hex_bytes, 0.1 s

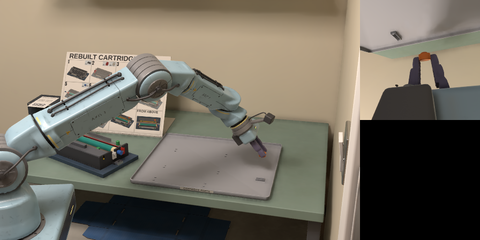R 236 672 1399, 59 79 -15, 26 -1 97, 20. Base. Camera 1529, -1 37 93, 100 2 0

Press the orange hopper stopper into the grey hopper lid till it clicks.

9037EA7188127FC802FFF800800800
